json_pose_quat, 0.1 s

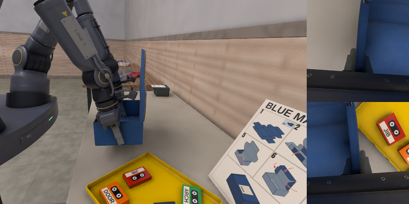R 470 -74 84, 31 1 -95, 4 -100 0, 9. L 460 161 84, 31 1 -95, 4 -100 0, 9. Base. Camera 524 -588 397, 9 94 -32, 100 -8 6
{"right": {"position": [0.470, -0.074, 0.084], "rotation": [0.003, -0.988, -0.019, -0.155], "gripper": 0.009}, "left": {"position": [0.460, 0.161, 0.084], "rotation": [0.003, -0.988, -0.021, -0.155], "gripper": 0.009}, "base": [0.000, 0.000, 0.000]}

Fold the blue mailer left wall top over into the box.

{"right": {"position": [0.449, -0.044, 0.059], "rotation": [0.001, -0.988, -0.006, -0.156], "gripper": 0.007}, "left": {"position": [0.446, 0.191, 0.058], "rotation": [0.001, -0.988, -0.008, -0.155], "gripper": 0.006}}
